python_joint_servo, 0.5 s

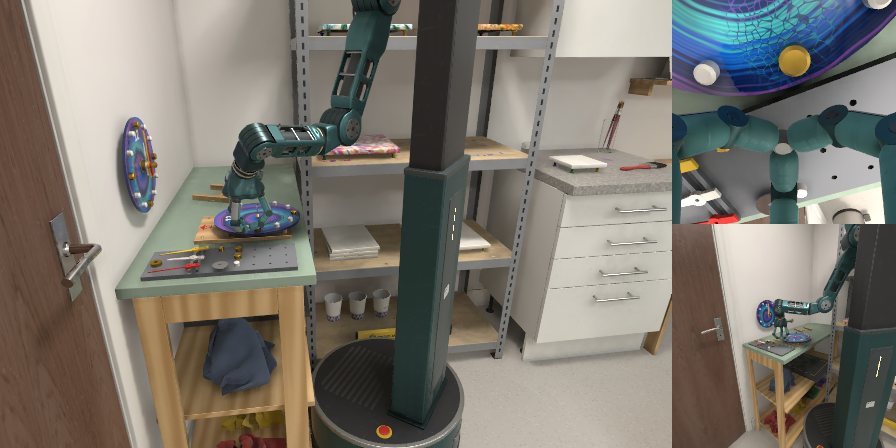R joints -76 17 81 -40 -96 -95, 240 370 913, -1 0 -100, -97 24 1, 8, tips 0 -13 135, 10 6 136, -11 6 136. Torso joints 826. Base. Camera -448 1109 1330, 47 -80 -38, -86 -50 0
arm.servo_j([-1.333, 0.297, 1.407, -0.695, -1.677, -1.651])
arm.gripper.move(0.008)
arm.move_thumb(0.000, -0.013, 0.135)
arm.move_index(0.010, 0.006, 0.136)
arm.move_middle(-0.011, 0.006, 0.136)
torso.move(0.826)
base.move(0.000, 0.000, 0.000)

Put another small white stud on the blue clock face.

arm.servo_j([-1.019, 0.361, 1.437, -0.714, -1.810, -1.646])
arm.gripper.move(0.000)
arm.move_thumb(0.000, -0.007, 0.131)
arm.move_index(0.000, 0.001, 0.128)
arm.move_middle(-0.001, 0.001, 0.128)
